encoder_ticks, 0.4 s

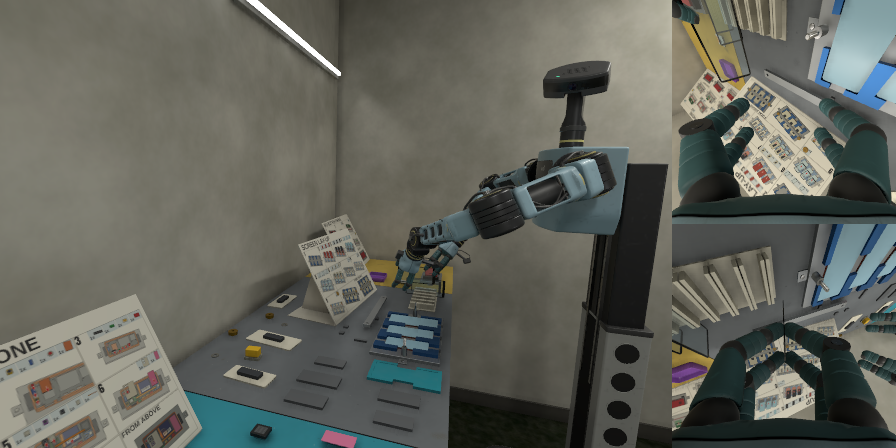R joints 70 63 -112 127 16 -43 15, 435 -150 150, 56 30 -77, 1 93 37, 0, tips 19 -6 130, 19 6 130, -19 7 131, -19 -5 131. L joints 69 41 -97 97 70 -27 -22, 523 25 170, 35 -61 -72, 0 76 -65, 72, tips 19 44 131, 19 -44 131, -19 -44 131, -19 44 131. Torso joints 831. Base. Camera 372 1243 521, 30 -94 -15, -95 -31 2
2849,2764,774,3490,2224,1560,2224,0,19,-6,130,19,6,130,-19,7,131,-19,-5,131,2828,2512,944,3150,2849,1737,1794,72,19,44,131,19,-44,131,-19,-44,131,-19,44,131,831,0,0,2048

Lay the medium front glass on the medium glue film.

2667,2618,936,3328,2062,1755,2447,0,19,1,127,19,-5,125,-19,-4,126,-19,5,126,2828,2513,944,3151,2849,1738,1794,72,19,44,130,19,-44,131,-19,-44,130,-19,44,131,832,0,0,2048
